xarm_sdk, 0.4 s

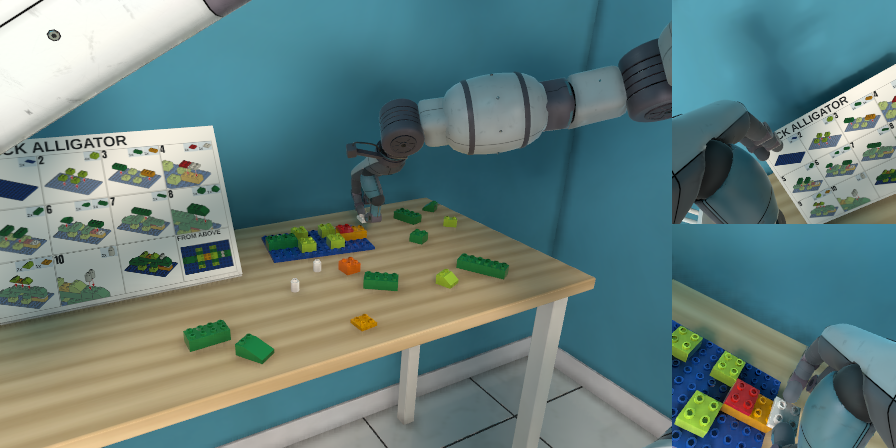R 710 -170 793, -1 0 -100, 96 -27 -1, 13, tips 24 34 134, 27 79 136, 9 55 79. L 637 451 1132, 0 0 -100, -100 0 0, 119, tips 21 14 152, 30 -130 154, 6 -130 154. Base. Camera -151 461 1199, 78 -50 -37, -53 -85 1
right.set_servo_cartesian([710.4, -169.7, 792.9, -179.6, 0.3, 74.2])
right.set_gripper_position(94)
right.move_thumb(24.4, 33.8, 134.1)
right.move_index(26.8, 79.2, 135.8)
right.move_middle(8.7, 55.4, 79.3)
left.set_servo_cartesian([636.9, 451.0, 1132.5, -180.0, 0.0, -90.0])
left.set_gripper_position(850)
left.move_thumb(21.4, 13.5, 151.9)
left.move_index(29.9, -129.6, 153.6)
left.move_middle(5.8, -130.1, 154.5)
base.move(0.0, 0.0, 0.0)

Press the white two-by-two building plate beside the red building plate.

right.set_servo_cartesian([722.5, -159.2, 776.8, -179.9, -0.1, 77.0])
right.set_gripper_position(0)
right.move_thumb(25.1, 43.0, 130.6)
right.move_index(28.1, 69.7, 131.8)
right.move_middle(8.7, 55.4, 79.1)
left.set_servo_cartesian([636.7, 450.7, 1132.8, -179.9, 0.0, -90.0])
base.move(0.0, -0.1, 0.0)
